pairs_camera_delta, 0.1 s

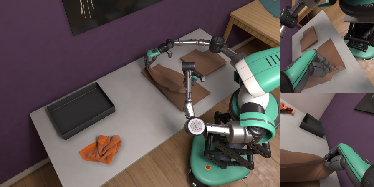R 59 -223 1588, -29 63 72, -93 -2 -36, 1, tips 15 37 126, 22 53 126, 3 52 127, -13 49 123, -28 49 109. L 306 -32 1335, -22 74 64, -70 34 -63, 0, tips 16 -38 125, 21 -52 126, 3 -48 125, -12 -48 122, -28 -49 110. Base. Camera 1279, 0 -60 -80

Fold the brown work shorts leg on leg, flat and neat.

R: position x=+5 y=-1 z=+6 rotation rx=-0.5 ry=-1.6 rz=+1.2 grip=-1 thumb thumb_x=+7 thumb_y=+48 thumb_z=-28 index index_x=-4 index_y=-29 index_z=-15 middle middle_x=+2 middle_y=-16 middle_z=-9 ring ring_x=+1 ring_y=-2 ring_z=-2 little little_x=+0 little_y=+0 little_z=+0 | L: position x=+13 y=-3 z=+11 rotation rx=-1.5 ry=-1.2 rz=+0.9 thumb thumb_x=+6 thumb_y=-47 thumb_z=-28 index index_x=-4 index_y=+28 index_z=-14 middle middle_x=+2 middle_y=+11 middle_z=-6 ring ring_x=+0 ring_y=+0 ring_z=+0 little little_x=+0 little_y=+0 little_z=+0 | base forward=+0 left=+0 turn_left=+0.0
